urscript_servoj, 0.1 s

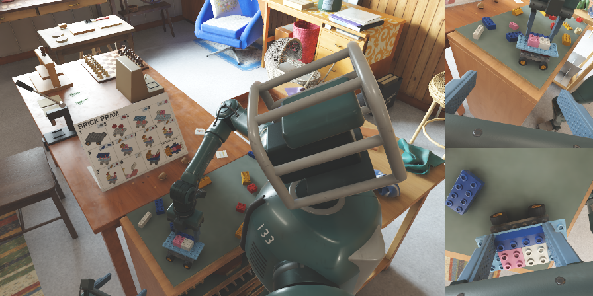R joints 70 60 -104 118 -116 67 -5, 347 -247 90, 1 0 -100, -94 34 -1, 63. L joints 57 19 -75 55 129 -69 84, 485 -21 149, -30 -84 -45, -94 34 0, 110. Torso joints 460. Base. Camera 169 450 1055, 6 -77 -64, -100 -7 -1
servoj([1.2176, 1.0400, -1.8213, 2.0515, -2.0213, 1.1768, -0.0929]) # right
rq_move(110) # right
servoj([0.9971, 0.3254, -1.3099, 0.9667, 2.2504, -1.2051, 1.4617]) # left
rq_move(0) # left
set_torso([0.460])
set_base([0.000, 0.000, 0.0000])

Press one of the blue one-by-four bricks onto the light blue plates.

servoj([1.2179, 1.0372, -1.8211, 2.0488, -2.0192, 1.1777, -0.0943]) # right
rq_move(129) # right
servoj([0.9974, 0.3253, -1.3099, 0.9658, 2.2505, -1.2055, 1.4615]) # left
set_base([0.000, 0.000, -0.0002])
